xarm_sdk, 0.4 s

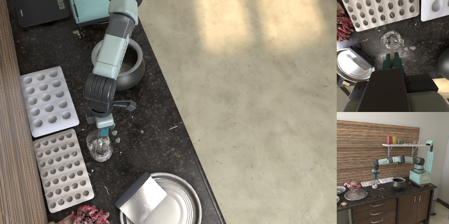R 652 -146 163, 4 -10 -99, -100 0 -4, 11. Camera 1192 -155 1204, -45 19 -87, 34 94 4
arm.set_servo_cartesian([652.3, -146.2, 162.7, -177.7, -5.7, -90.4])
arm.set_gripper_position(97)

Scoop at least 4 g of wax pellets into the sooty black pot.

arm.set_servo_cartesian([650.9, -178.6, 172.7, -176.8, 8.7, -89.6])
arm.set_gripper_position(9)
